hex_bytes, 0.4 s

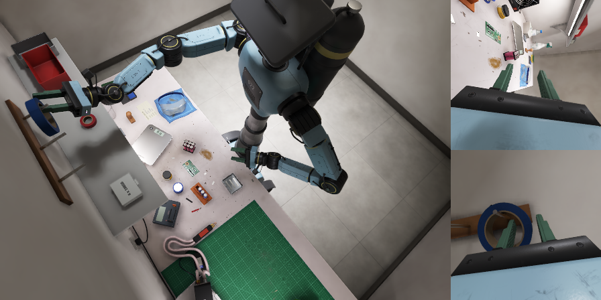R -481 710 446, -74 -45 -50, -56 0 83, 42. L 148 1281 548, -94 24 25, -11 -89 44, 52. Camera 2213, 8 91 40, 100 -8 0

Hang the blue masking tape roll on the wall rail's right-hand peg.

85A80574F8008008009DA80080080080080080087A
